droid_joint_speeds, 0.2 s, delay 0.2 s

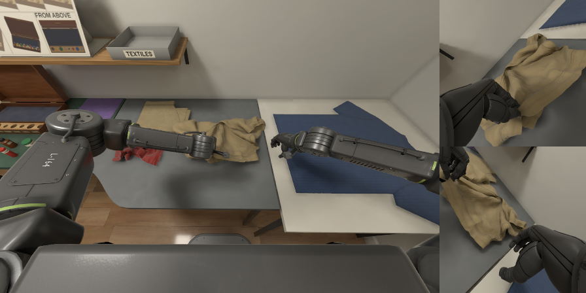R joints 71 71 -94 124 42 -49 53, 465 -238 132, 0 0 -100, 96 29 0, 40, tips 13 13 104, 18 66 105, 4 66 106, -10 66 102, -23 68 92. L joints 79 28 -109 111 32 -70 94, 482 32 93, 0 0 -100, -99 12 0, 0, tips 13 -34 105, 19 -42 106, 7 -44 105, -11 -39 103, -23 -39 92. Torso joints 714. Base. Head 0 54. Camera 127 -1 634, 58 0 -81, 0 -100 0

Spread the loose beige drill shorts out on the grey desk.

[0.02, 0.01, 0.01, 0.01, 0.03, -0.01, -0.01, 0.50, 0.000, 0.000, 0.000, 0.000, 0.000, 0.000, 0.000, 0.000, 0.000, 0.000, 0.000, 0.000, 0.000, 0.000, 0.000, 0.22, 0.17, 0.09, 0.30, 0.22, -0.06, -0.14, 1.00, 0.000, 0.000, 0.000, 0.000, 0.000, 0.000, 0.000, 0.000, 0.000, 0.000, 0.000, 0.000, 0.000, 0.000, 0.000, -0.008, 0.000, 0.000, 0.00, 0.00, 0.00]
